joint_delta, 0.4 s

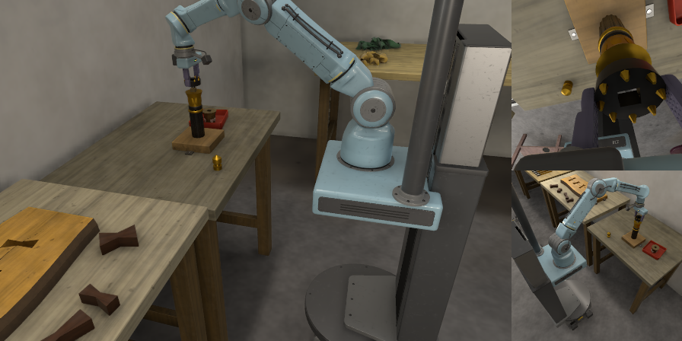R joints -5 45 -29 70 -3 84 -44, 665 -106 1023, -1 1 -100, -7 -100 -1, 55. Torso joints 521. Base. Camera 68 1087 1419, 26 -83 -49, -96 -28 -3

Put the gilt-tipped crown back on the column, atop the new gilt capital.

R501512506521520461509491 B500500500
